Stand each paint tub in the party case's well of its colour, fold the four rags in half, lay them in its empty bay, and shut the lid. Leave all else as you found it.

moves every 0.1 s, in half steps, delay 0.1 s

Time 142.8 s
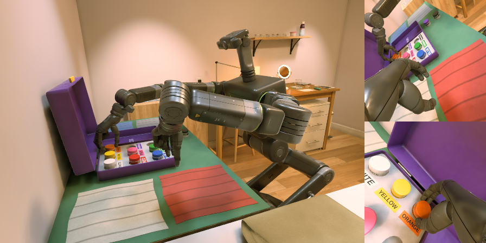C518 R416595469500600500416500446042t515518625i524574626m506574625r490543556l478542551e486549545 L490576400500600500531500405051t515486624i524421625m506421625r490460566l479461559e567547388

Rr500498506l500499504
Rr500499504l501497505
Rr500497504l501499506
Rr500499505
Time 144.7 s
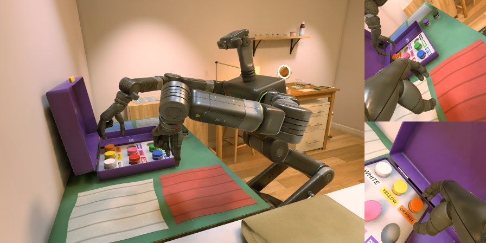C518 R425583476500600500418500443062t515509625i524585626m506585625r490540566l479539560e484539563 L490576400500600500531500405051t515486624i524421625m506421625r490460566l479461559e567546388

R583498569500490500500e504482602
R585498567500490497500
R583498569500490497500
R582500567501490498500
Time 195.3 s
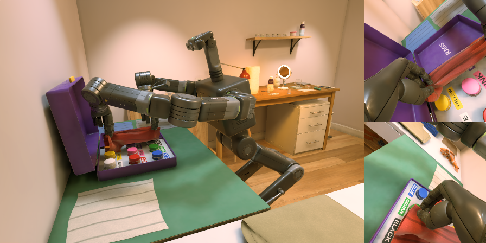C518 R467579473500600499530499405000t519535623i519550624m506542623r490543556l478542551e446541572 L422579459499600501530502405000t522461623i526447625m505462621r490457556l478458551e500545419

R493530533 L493528533
R492524538 L491524536500498500500e486506517
R490520541 L490520541
R489518542 L489516542
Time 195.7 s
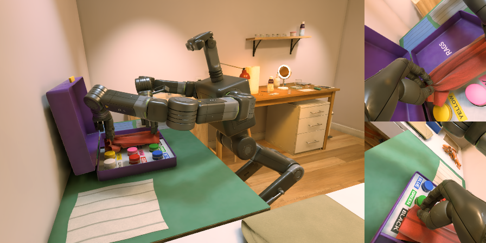C518 R465584480500600498530498405000t519535623i519550624m506542623r490543556l478542551e445545580 L420584466499600501531502405000t522461623i526447625m505462621r490457556l478458551e498547421

R487516544 L489516542
R487512544 L487512544
R487508544 L489508545
R490506544 L489506545
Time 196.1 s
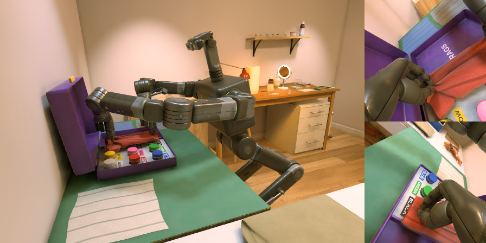C518 R462588489500600498530498405000t519535623i519550624m506542623r490543556l478542551e445549589 L417588475500600501531501405000t522461623i526447625m505462621r490457556l478458551e494549426

R490508544e505506541 L489508542
R489512542 L489512542e480502530
R487516541 L490516541
R488518540 L489516538
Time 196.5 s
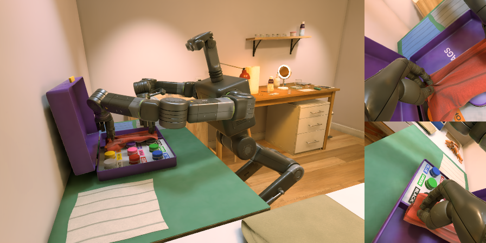C518 R459590497500600498530498405000t519535623i519550624m506542623r490543556l478542551e447550598 L414590484499600501531501405000t522461623i526447625m505462621r490457556l478458551e490549432

R491522539 L491524536
R491524536 L489524538
R492524535 L491522536
R492524535 L492524535
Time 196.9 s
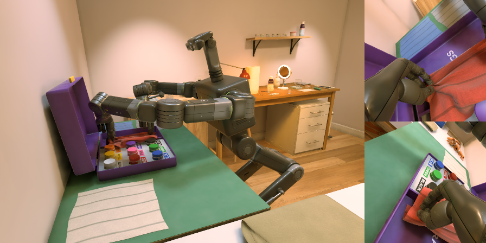C518 R456596505500600498530498405000t519535623i519550624m506542623r490543556l478542551e449554605 L411596492500600501531501405000t522461623i526447625m505462621r490457556l478458551e487552437

R491524536 L492524535
R489524535 L491522536
R489518538 L489518538
R490512541 L490512541e484504541
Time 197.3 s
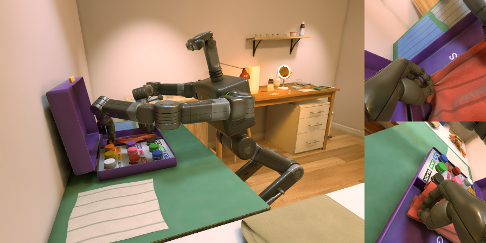C518 R454601513500600498530498405000t519535623i519550624m506542623r490543556l478542551e452558613 L409601499500600501531501405000t522461623i526447625m505462621r490457556l478458551e484555444

R489508542 L490506541e484500544
R490506541 L490502541e485500547
R490502534 L490504534
R492500525 L494504526
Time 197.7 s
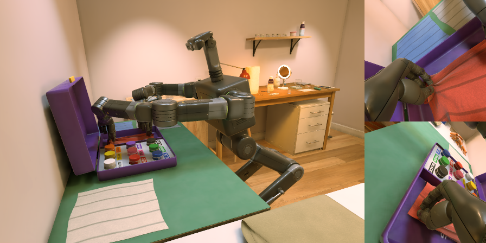C518 R451602522500600498530498405000t519535623i519550624m506542623r490543556l478542551e456559620 L406602508500600501531501405000t522461623i526447625m505462621r490457556l478458551e482555452

R497500513
L502498504
L503496500
hold
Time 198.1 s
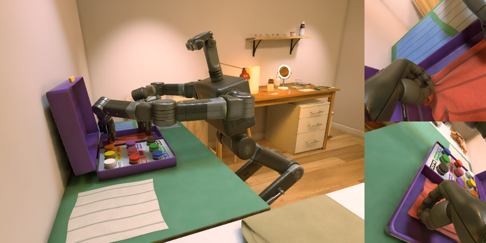C518 R451603523500600498530498405000t519535623i519550624m506542623r490543556l478542551e457559622 L406603510499600501531501405000t522461623i526447625m505462621r490457556l478458551e481555454

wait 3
Rt500526488i501487493m499491493r500500501l500500501 Lt498471486i494513494m499504496r500500501
R502496501t498513495i503499498m500505499r500499504l500500503 L502496501t496487494i496503497m501491501r500501502l500500502
Rt496496501i504514502m501523505r500498509l501498507 Lt494507500i499491500m501481503r500502507l501502504
R500498503t495490502i503515501m501524503r500499506l501498504 L502496501t494515501i500486500m501477504r500502508l501503507
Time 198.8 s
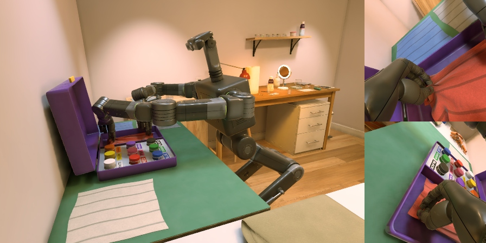C518 R451602524500600498530498405000t520536622i521552624m506546623r490542558l478542552e457559622 L406603510499600501531501405000t521459623i524444625m505458620r490458557l478458552e481555454

R502498501t495486503i502518501m501522501r500499503l500499503 L502498501t493519502i500486500m500477504
R502498501t498491502i501509500m500509499r500500502l500500502 Lt497513502i499491501m500482503r500500504l500501504
R502496501t500497500i500504500 L503498503t499504500i500498500m500492501
R500496503m500499500 Lt500499500l500500501
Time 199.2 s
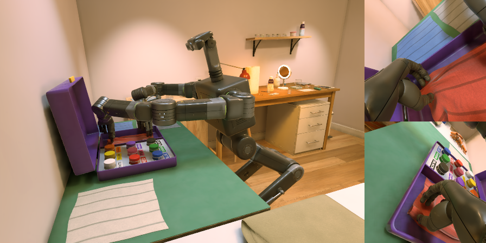C518 R450602524500600498530498405030t514525625i524569625m506570625r490541564l478540557e457559622 L405603510499600501531501405030t515477624i524430625m506432625r490460565l479461559e481555455

Ri500499500r500500502l500500501 L503496503i500501500m500501500
R502498501r500499501 L502496501
R503498503r500499501 L502496501
Rl501499501 L502496501
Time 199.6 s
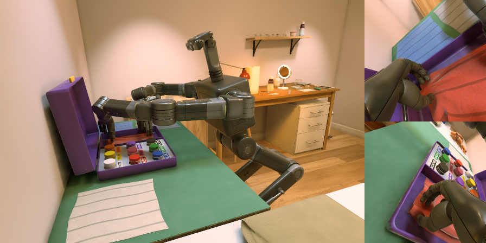C518 R450602525500600498530498405028t515525624i524568625m507569625r490540566l478540559e457559623 L405602511499600501531501405028t515475624i524432625m506431625r490460566l478461559e481555456

R502498501
hold
hold
hold
R500488503t500494500i500506500m500506500 L503490503t500506500i500494500m500494500
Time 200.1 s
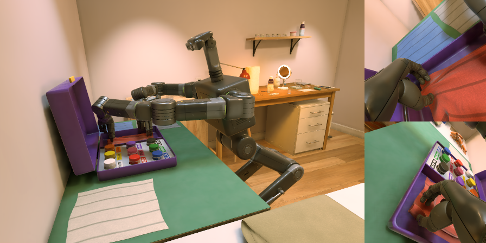C518 R450602525500600498530498405028t515525624i524568625m507569625r490540566l479539559e458559623 L405602511499600501531501405028t515475624i524432625m506431625r490460566l478461559e481555456

R501480506t500489500i500511500m500511500e502486504 L505480507t500511500i500489500m500489500
R498472509 L504470511
R500468510 L504468511
R499464507 L504466508m500495500
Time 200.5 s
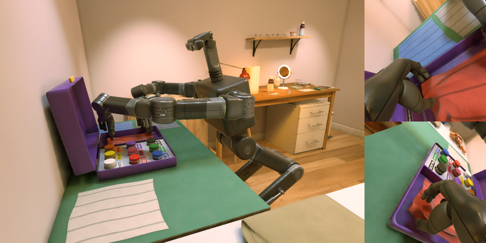C518 R449598527500600498530498405049t515515624i524579625m507579625r490540566l479539559e458557624 L405598513499600501531501405048t515485624i524421625m506422625r490460566l478461559e481553457

R505462504 L505462504
R508454496 L509454495
R513446490 L513446490
R516444487 L514442486m500501500e505466491
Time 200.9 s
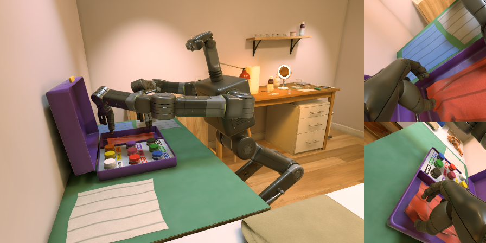C518 R450589527500600498530498405050t515514624i524579625m507580625r490540566l479539559e458554624 L406589513499600501531501405050t515486624i524421625m506420625r490460566l478461559e481548456

R516446487 L516446487
R512456489 L513456490
R509470492 L509470492
R505484497 L505484497
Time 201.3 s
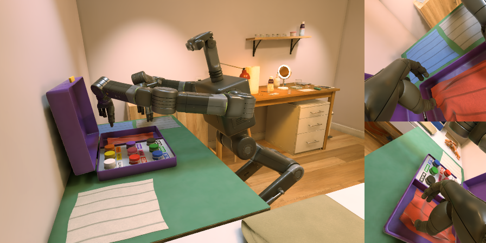C518 R453580525500600498530498405050t515514624i524579625m507580625r490540566l479539559e457550621 L408580511499600501531502405050t515486624i524421625m506421625r490460566l478461559e482543454

hold
hold
L504498498
hold
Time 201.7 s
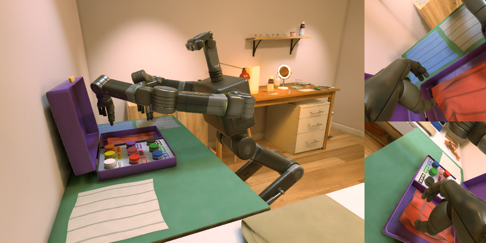C518 R453579525500600498530498405050t515514624i524579625m507580625r490540566l479539559e457550621 L408580511499600501531501405050t515486624i524421625m506421625r490460566l478461559e482543454

hold
R502498501t500506500i500495500m500495500 L506498489t500495500i500505500m500505500
R499498504 L512498479
R496498507i500495500m500495500 L519496461t500495500i500505500
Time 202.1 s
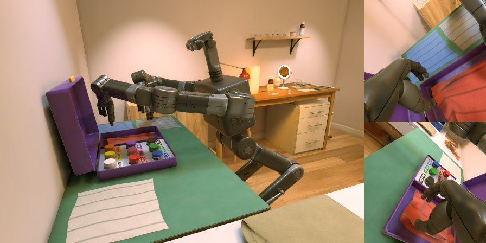C518 R452580525500600498530498405043t515518624i524576625m507576625r490540566l479539559e457550622 L409580509499600501531501405043t515483624i524424625m506424625r490460566l478461559e483543452

R495498512t500504500i500495500m500495500 L525496448t500496500i500505500m500504500
R494498516t500503500i500496500m500496500e508498512 L532498430t500496500i500504500m500504500e523500434
R491498521t500502500i500499500m500499500e510498513 L538498420t500496500i500503500e530500426
R488496521t501512498i499494499m500495499r500500498l500500499 L541496409i500502500e539500421
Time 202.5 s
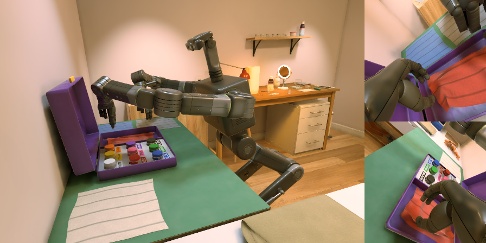C518 R451580529500600498530498405034t515522624i524571625m507571625r490540566l479539559e459550624 L415580496499600501531501405034t515478624i524429625m506429625r490460566l478461559e488543437

R483498520t500501500i500499500m500499500r499500500l500501500 L545498410t501490498i499506499m500504499r500500498l501499498
R467498515t500508499i500495499m500495499r500500499l500500499 L558498423t500498500i500501500m500501500r501500500l501500500
R450500508t499495501i500502501m500501501r500500501l500500501 L573500446t500501500i500499500r500500501
R430500491 L583500478m500498501r500500501
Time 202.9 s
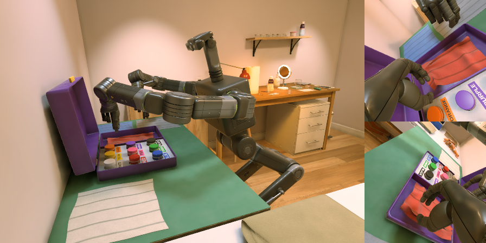C518 R444580532500600498530498405025t515528624i524568625m507568625r490540565l479539559e459551625 L426580481499600501531502405028t515474624i523431625m506431625r490460566l479461559e499544421

R413500477e468498448 L588500503l500500501e549494447
R405502471i500501500e464496437 L590500520e546490457
R405502471e465496432 L592502524e543492463
R406502467e466498425 L591504528e538494469
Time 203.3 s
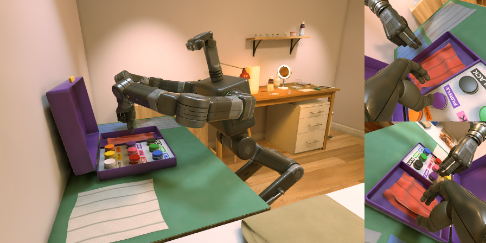C518 R424580527501600498530498405032t515523624i523570626m507570626r490540566l479539560e453551614 L444580483499600501531501405032t515477624i524430625m506430625r490460566l479461560e509542410

R410504462e466498418 L584506530e530494476
R429514444e470502413 L561514542
R452526427e474506409 L536526553
R479532415502498501500e480510411 L510532560
